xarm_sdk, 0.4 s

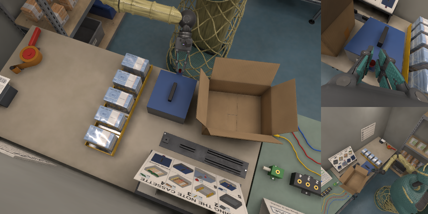R 590 107 152, 73 31 -61, 39 -92 -1, 16. Base. Camera 1131 346 1207, -28 -19 -94, -53 85 -2
arm.set_servo_cartesian([589.6, 107.3, 152.3, -179.3, -52.1, 22.2])
arm.set_gripper_position(122)
base.move(0.0, 0.0, 0.0)

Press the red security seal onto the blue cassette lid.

arm.set_servo_cartesian([589.7, 107.0, 149.2, -179.3, -52.2, 22.2])
arm.set_gripper_position(0)
base.move(-0.2, 0.0, 0.0)
